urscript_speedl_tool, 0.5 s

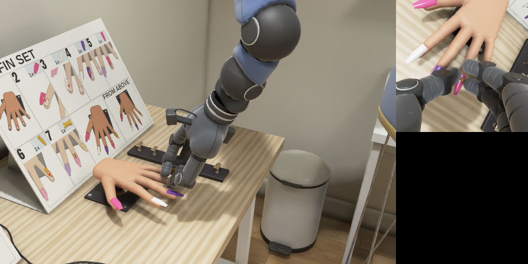R -26 528 760, -42 88 19, -8 -25 96, 1, tips 0 -12 177, 15 9 177, -15 13 179. Base. Camera 599, 2 49 87, 100 -4 0

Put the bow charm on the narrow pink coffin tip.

speedl(in_tool([-0.001, -0.001, 0.002, 0.00, 0.00, 0.00]), a=5)
rq_move(255)
set_thumb([0.000, -0.005, 0.003])
set_index([0.000, 0.000, 0.000])
set_middle([0.000, 0.005, 0.002])
set_base([0.000, 0.000, 0.000])
